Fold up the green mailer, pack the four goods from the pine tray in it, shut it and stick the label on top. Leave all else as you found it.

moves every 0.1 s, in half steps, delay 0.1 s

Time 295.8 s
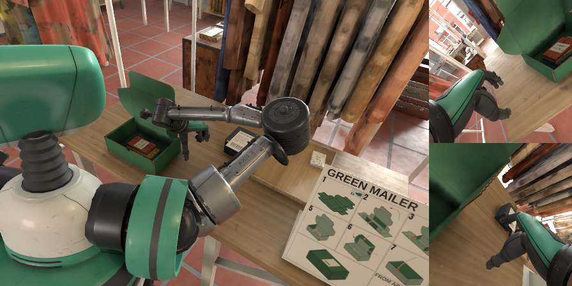C542 R496645410525596489550497587096t515490624i524604625m506603626r490540566l479539560e542577354 L377643450509599510436514424059t514491624i524416625m506416625r491460566l478461560e312613358

R604498519500498500500e556550433
R606500517e550558435
R608502517500498500500e540562439
R607502515500498498500
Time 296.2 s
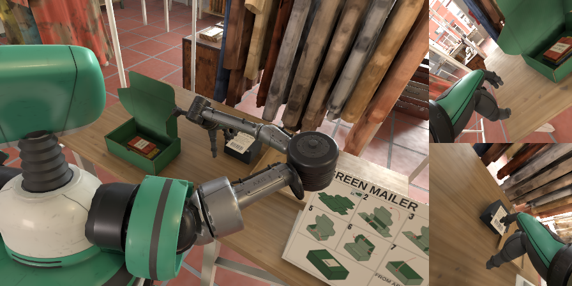C542 R519645415525596489549497587096t515490624i524604625m506603626r490540566l479539560e554586339 L377643450509599510436514424059t514491624i524416625m506416625r491460566l478461560e312613358

R608500517
R606500517502498500500
R605502515
R605502515500498500500
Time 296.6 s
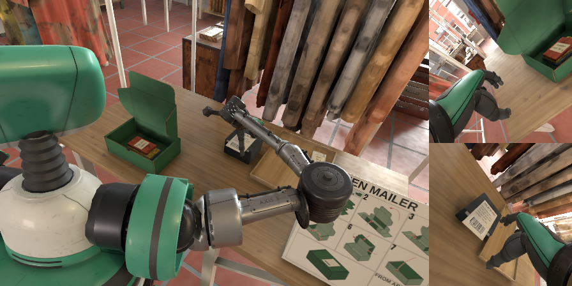C542 R543645419525596489548497588096t515490624i524604625m506603626r490540566l479539560e559596328 L377643450509599510436514424059t514491624i524416625m506416625r491460566l478461560e312613358

R606500517500498498500
R606500517502498498500
R606500517502498500500
R604500517
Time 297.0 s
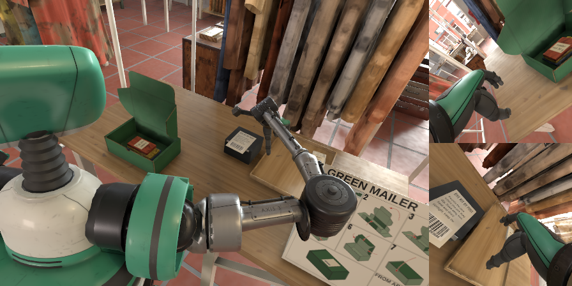C542 R566646423525596489546498589096t515490624i524604625m506603626r490540566l479539560e561600323 L377643450509599510436514424059t514491624i524416625m506416625r491460566l478461560e312613358

R604500519502498500500
R604500519
R604500517502498498500
R602504518e495488534
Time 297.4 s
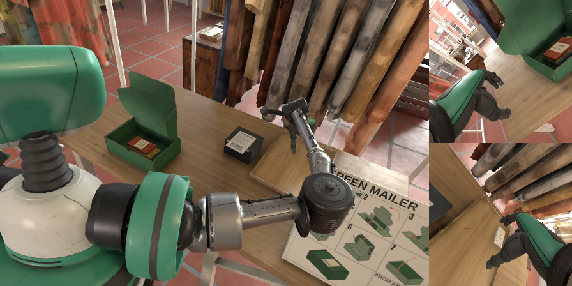C542 R589646427525596490545498589096t515490624i524604625m506603626r490540566l479539560e560600324 L377643450509599510436514424059t514491624i524416625m506416625r491460566l478461560e312613358

R595518517500498500500e490488543
R587532517e487496546
R579554514e486508552
R566560515
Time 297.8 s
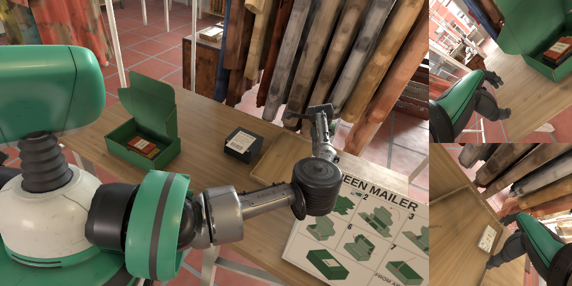C542 R610652431525596489544499590096t515490624i524604625m506603626r490540566l479539560e558599333 L377643450509599510436514424059t514491624i524416625m506416625r491460566l478461560e312613358

R539540510
R511512506
hold
R496498501502500498500
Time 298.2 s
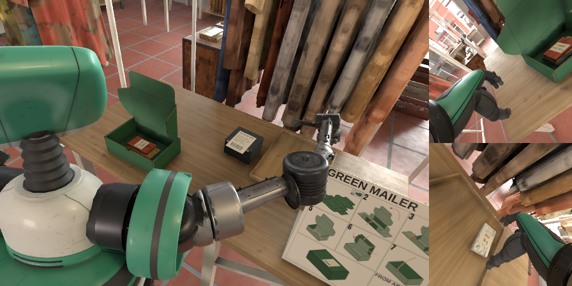C542 R618659432525596490544498590096t515490624i524604625m506603626r490540566l479539560e556601341 L378643450509599510436514424059t514491624i524416625m506416625r491460566l478461560e312613358

hold
R498500502
hold
hold
